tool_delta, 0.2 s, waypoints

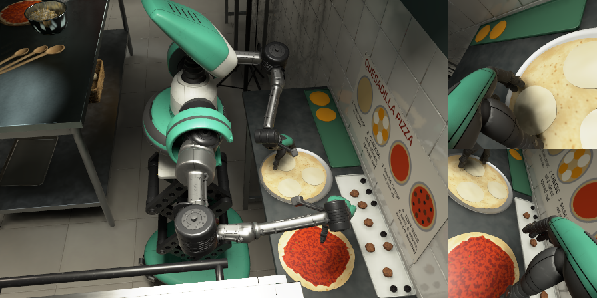R 293 986 628, 2 100 2, 43 -2 90, 96, tips 15 -12 123, 21 106 124, 4 106 125, -13 107 122, -28 104 102. L 215 1132 1000, 2 100 1, -64 2 -76, 87, tips 15 4 124, 23 -98 126, 6 -97 126, -10 -40 66, -21 -39 59. Base. Camera 1162, 0 73 68, 100 1 0

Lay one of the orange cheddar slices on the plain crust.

R500500500t500500500i500500500m500500500r500500500l500500500 L500490484500500500499t500500500i500500500m500500500r500500500l500500500
